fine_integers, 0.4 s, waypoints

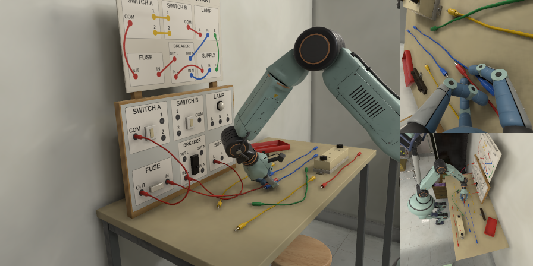R 424 -120 14, -10 -70 -71, 11 70 -71, 25, tips 0 28 102, 16 4 144, -16 4 145. Base. Camera -84 804 425, 65 -73 -21, -75 -66 -6
42430,-12047,1364,-2132,-28476,11807,2466,0,2827,10237,1565,378,14412,-1621,370,14452,0,0,0

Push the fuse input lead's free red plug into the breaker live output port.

42455,-12302,778,-2112,-28449,11795,2489,0,2816,10223,358,1015,14481,-401,1010,14520,1,-11,-2
